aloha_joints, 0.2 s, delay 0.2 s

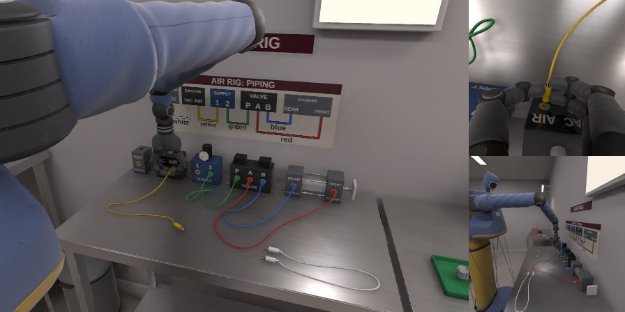R joints 95 14 -120 83 -61 6 65, 837 -18 45, 2 0 -100, -9 100 -1, 4, tips 0 -14 158, 15 12 160, -15 14 160. Torso joints 870. Base. Camera -143 -530 636, 88 23 -43, 25 -97 1
[1.654, 0.244, -2.100, 1.450, -1.070, 0.112, 1.131, 0.03, 0.000, -0.014, 0.158, 0.015, 0.012, 0.160, -0.015, 0.014, 0.160, 0.870, 0.000, 0.000, 0.000]

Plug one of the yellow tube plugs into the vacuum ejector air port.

[1.661, 0.232, -2.116, 1.424, -1.058, 0.132, 1.122, 0.00, 0.000, -0.002, 0.151, 0.015, 0.002, 0.154, -0.015, 0.002, 0.154, 0.868, 0.000, 0.000, 0.000]
